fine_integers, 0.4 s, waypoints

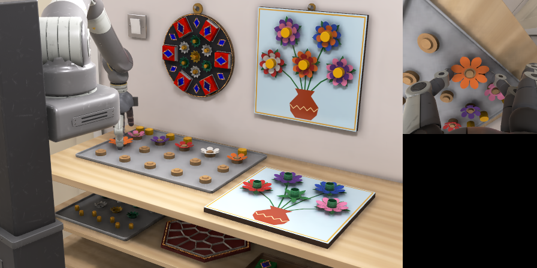R 568 442 832, 2 2 -100, 68 73 3, 71, tips 0 -48 176, 30 121 161, 0 46 178, -30 125 157. Base. Camera -680 -1134 1527, 69 65 -32, 69 -72 1
56848,44229,83223,11512,29136,428,7112,0,-4837,17623,3034,12065,16059,0,4604,17830,-3034,12476,15697,0,0,0

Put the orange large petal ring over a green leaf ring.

56810,44166,83999,11512,29132,436,5612,0,-4737,17523,3034,11929,16158,0,4280,17824,-3034,11502,16421,-1,0,3
